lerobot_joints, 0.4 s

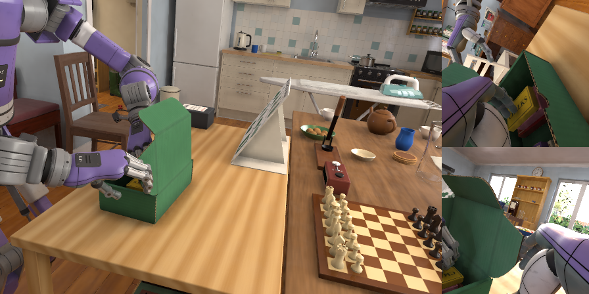R joints 60 55 -46 85 126 -29 -50, 580 -204 903, 24 55 -80, 76 41 51, 47, tips 15 16 124, 21 79 125, 4 78 125, -12 79 122. L joints 78 30 -75 100 39 -45 -14, 534 -22 844, 47 4 -88, -21 98 -6, 67, tips 12 -5 124, 20 -87 125, 4 -87 125, -13 -88 122. Torso joints 437. Base. Camera 879 -705 1230, -22 91 -36, 96 27 11
{"right_j1.pos": 59.6, "right_j2.pos": 55.5, "right_j3.pos": -45.8, "right_j4.pos": 85.3, "right_j5.pos": 125.6, "right_j6.pos": -28.5, "right_j7.pos": -49.6, "right_grip.pos": 49, "right_thumb_x.pos": 15.1, "right_thumb_y.pos": 16.0, "right_thumb_z.pos": 124.4, "right_index_x.pos": 21.0, "right_index_y.pos": 78.6, "right_index_z.pos": 125.4, "right_middle_x.pos": 4.1, "right_middle_y.pos": 77.9, "right_middle_z.pos": 125.1, "right_ring_x.pos": -12.5, "right_ring_y.pos": 78.5, "right_ring_z.pos": 121.5, "left_j1.pos": 77.5, "left_j2.pos": 30.1, "left_j3.pos": -74.8, "left_j4.pos": 99.6, "left_j5.pos": 39.4, "left_j6.pos": -44.7, "left_j7.pos": -14.0, "left_grip.pos": 70, "left_thumb_x.pos": 11.5, "left_thumb_y.pos": -5.3, "left_thumb_z.pos": 123.8, "left_index_x.pos": 19.9, "left_index_y.pos": -87.4, "left_index_z.pos": 125.0, "left_middle_x.pos": 3.9, "left_middle_y.pos": -87.4, "left_middle_z.pos": 125.1, "left_ring_x.pos": -12.9, "left_ring_y.pos": -87.5, "left_ring_z.pos": 121.9, "t1.pos": 436.7, "forward.pos": 0.0, "left.pos": 0.0, "turn_left.pos": 0.0}

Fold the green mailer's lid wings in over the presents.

{"right_j1.pos": 57.0, "right_j2.pos": 61.2, "right_j3.pos": -49.3, "right_j4.pos": 98.2, "right_j5.pos": 121.2, "right_j6.pos": -19.6, "right_j7.pos": -41.8, "right_grip.pos": 49, "right_thumb_x.pos": 15.0, "right_thumb_y.pos": 15.8, "right_thumb_z.pos": 124.8, "right_index_x.pos": 21.2, "right_index_y.pos": 77.6, "right_index_z.pos": 124.6, "right_middle_x.pos": 4.2, "right_middle_y.pos": 77.9, "right_middle_z.pos": 125.0, "right_ring_x.pos": -12.5, "right_ring_y.pos": 78.7, "right_ring_z.pos": 121.5, "left_j1.pos": 77.1, "left_j2.pos": 30.2, "left_j3.pos": -75.2, "left_j4.pos": 98.3, "left_j5.pos": 40.0, "left_j6.pos": -43.3, "left_j7.pos": -14.9, "left_grip.pos": 69, "left_thumb_x.pos": 19.2, "left_thumb_y.pos": -7.1, "left_thumb_z.pos": 124.5, "left_index_x.pos": 21.9, "left_index_y.pos": -87.5, "left_index_z.pos": 125.9, "left_middle_x.pos": 3.9, "left_middle_y.pos": -86.8, "left_middle_z.pos": 125.1, "left_ring_x.pos": -12.9, "left_ring_y.pos": -87.7, "left_ring_z.pos": 122.0, "t1.pos": 436.2, "forward.pos": 0.0, "left.pos": -0.1, "turn_left.pos": 0.0}
